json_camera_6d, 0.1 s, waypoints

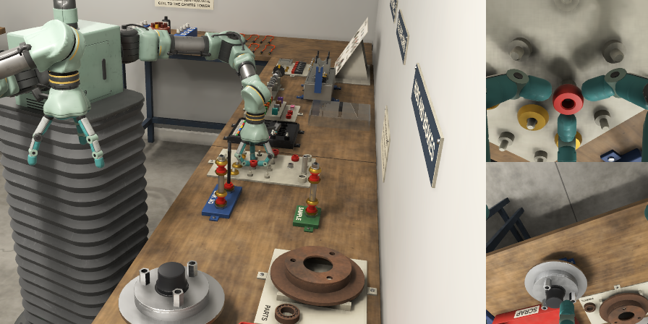R -370 -20 1235, -3 92 40, 88 -17 44, 142, tips 0 -82 147, 71 41 147, -71 41 147. L 34 8 1867, -3 92 40, 90 20 -39, 30, tips 0 23 131, 20 -12 131, -20 -12 131. Base. Camera 776, 3 -91 -40
{"right": {"position": [-0.370, -0.020, 1.235], "rotation": [-0.468, -0.367, 0.804, 0.883, -0.167, 0.438], "gripper": 0.142, "thumb": [0.000, -0.082, 0.147], "index": [0.071, 0.041, 0.147], "middle": [-0.071, 0.041, 0.147]}, "left": {"position": [0.034, 0.008, 1.867], "rotation": [0.440, -0.350, 0.827, 0.898, 0.198, -0.393], "gripper": 0.030, "thumb": [0.000, 0.023, 0.131], "index": [0.020, -0.012, 0.131], "middle": [-0.020, -0.012, 0.131]}, "base": [0.000, 0.000, 0.000]}

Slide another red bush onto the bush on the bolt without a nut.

{"right": {"position": [-0.370, -0.020, 1.235], "rotation": [-0.468, -0.365, 0.805, 0.883, -0.167, 0.438], "gripper": 0.142, "thumb": [0.000, -0.082, 0.147], "index": [0.071, 0.041, 0.147], "middle": [-0.071, 0.041, 0.147]}, "left": {"position": [0.034, 0.010, 1.867], "rotation": [0.439, -0.351, 0.827, 0.898, 0.198, -0.393], "gripper": 0.025, "thumb": [0.000, 0.019, 0.130], "index": [0.015, -0.009, 0.129], "middle": [-0.015, -0.009, 0.129]}, "base": [0.000, 0.001, 0.000]}
